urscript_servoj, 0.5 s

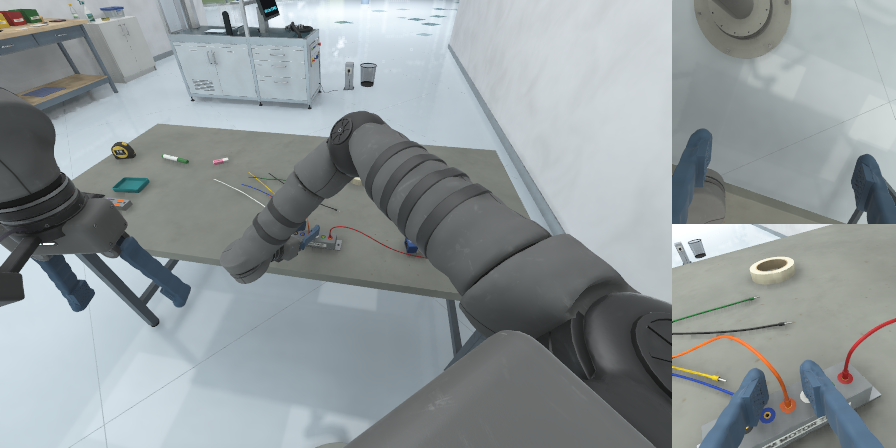R joints 96 7 -139 89 -162 119 110, 609 -248 59, 47 -78 -42, -86 -52 0, 30. L joints 110 36 -93 118 -107 110 -162, 416 109 268, 0 0 -100, 46 89 0, 124. Camera 91 -41 611, 62 -36 -69, -50 -87 0
servoj([1.6670, 0.1261, -2.4240, 1.5578, -2.8280, 2.0806, 1.9283]) # right
rq_move(193) # right
servoj([1.9267, 0.6344, -1.6219, 2.0528, -1.8646, 1.9240, -2.8262]) # left
rq_move(0) # left

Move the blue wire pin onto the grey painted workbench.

servoj([1.7188, 0.0862, -2.4074, 1.6130, -2.7950, 2.1415, 1.9196]) # right
